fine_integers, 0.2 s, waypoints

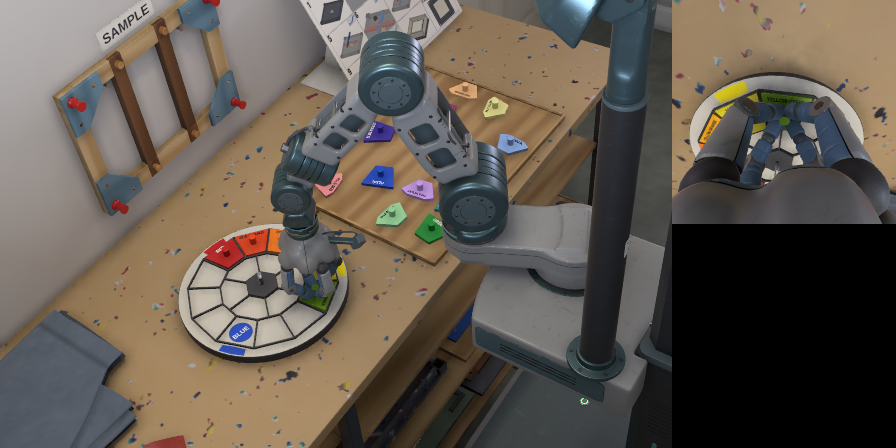R 463 222 45, 0 0 -100, 34 94 0, 9, tips 0 -13 157, 13 0 157, 0 15 157, -15 0 157. Base. Camera -376 1017 1388, 48 -50 -72, -80 -58 -13
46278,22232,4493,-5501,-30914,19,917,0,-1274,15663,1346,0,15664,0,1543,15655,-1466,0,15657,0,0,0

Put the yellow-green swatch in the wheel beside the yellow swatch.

46288,22243,5237,-5501,-30925,17,1160,0,-1482,15670,1554,0,15668,0,1749,15658,-1672,0,15662,7,0,-2
